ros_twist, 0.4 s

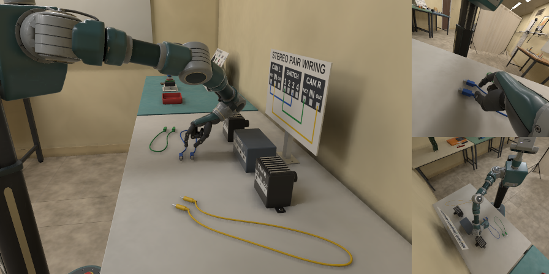R 480 -214 31, -40 -5 -92, -63 74 23, 0, tips 24 53 118, 21 87 126, 5 40 64, -10 38 58, -21 38 54. Base. Camera -256 -862 463, 72 59 -37, 64 -77 0

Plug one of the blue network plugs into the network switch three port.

twist: {linear: {x: -0.008, y: -0.012, z: -0.014}, angular: {x: 0.02, y: -0.01, z: 0.00}}
gripper: {position: 0.000}
thumb: {thumb_x: 0.000, thumb_y: 0.000, thumb_z: 0.000}
index: {index_x: 0.000, index_y: 0.000, index_z: 0.000}
middle: {middle_x: 0.000, middle_y: 0.000, middle_z: 0.000}
ring: {ring_x: 0.000, ring_y: 0.000, ring_z: 0.000}
little: {little_x: 0.000, little_y: 0.000, little_z: 0.000}
cmd_vel: {linear: {x: 0.000, y: 0.000}, angular: {z: 0.000}}
